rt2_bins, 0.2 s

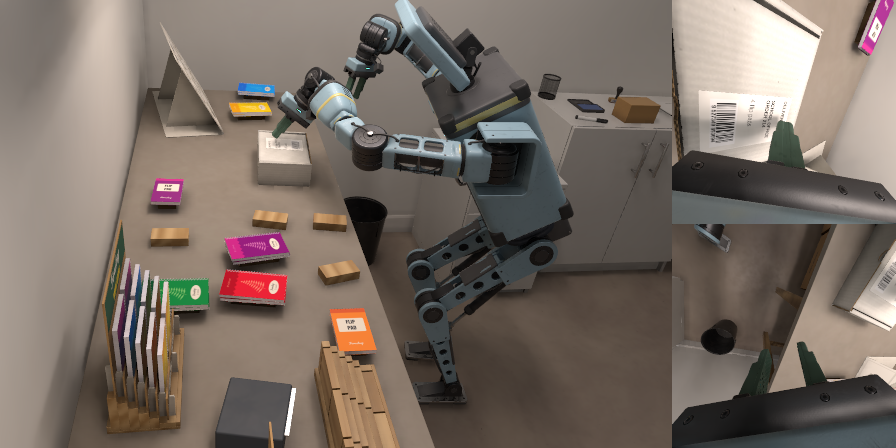R 429 -268 180, 22 0 -97, 74 65 17, 37. L 664 -65 110, 57 7 -82, 81 7 58, 0. Base. Camera 611 1649 882, -8 -84 -53, -99 3 10

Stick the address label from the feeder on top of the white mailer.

0 128 128 128 128 128 128 170 117 134 145 128 128 128 162 128 128 128
